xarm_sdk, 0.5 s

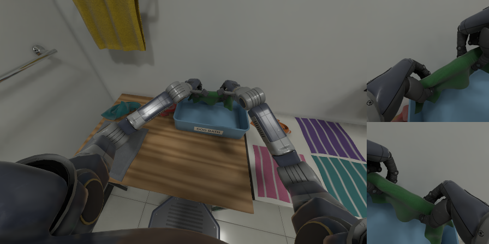R 665 -96 185, 38 25 -89, 91 6 41, 17, tips 15 17 125, 26 54 127, 6 46 124, -10 43 56, -22 42 51. L 658 26 179, 37 -26 -89, -91 9 -41, 12, tips 15 -33 123, 23 -61 125, 6 -59 124, -10 -43 56, -22 -42 51. Base. Head 10 52. Camera 108 13 619, 61 11 -79, 17 -98 0
right.set_servo_cartesian([665.1, -96.3, 185.0, 155.4, -11.9, 99.4])
right.set_gripper_position(154)
right.move_thumb(15.0, 17.4, 124.6)
right.move_index(26.5, 53.8, 126.8)
right.move_middle(6.4, 45.8, 124.0)
right.move_ring(-9.9, 43.1, 56.3)
right.move_little(-22.0, 41.9, 51.2)
left.set_servo_cartesian([658.1, 26.5, 179.2, -155.3, -12.0, -101.0])
left.set_gripper_position(109)
left.move_thumb(15.1, -32.6, 123.1)
left.move_index(23.3, -61.2, 124.6)
left.move_middle(6.4, -58.6, 123.8)
left.move_ring(-10.2, -42.8, 56.0)
left.move_little(-21.9, -42.0, 50.7)
base.move(0.0, 0.0, 0.0)
head.move(10.1, 51.9)

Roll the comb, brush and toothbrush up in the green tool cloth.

right.set_servo_cartesian([719.4, -106.1, 145.9, 155.1, -11.7, 99.6])
right.set_gripper_position(24)
right.move_thumb(15.6, 33.5, 122.5)
right.move_index(22.1, 41.9, 122.8)
right.move_middle(5.9, 43.2, 122.3)
right.move_ring(-10.0, 42.7, 56.8)
right.move_little(-21.7, 41.9, 51.2)
left.set_servo_cartesian([711.4, 17.4, 140.5, -155.0, -12.0, -101.0])
left.set_gripper_position(4)
left.move_thumb(16.3, -38.4, 121.5)
left.move_index(22.5, -58.5, 124.0)
left.move_middle(6.1, -57.5, 123.4)
left.move_ring(-10.4, -43.1, 56.7)
left.move_little(-21.5, -41.7, 51.3)
head.move(10.2, 51.8)
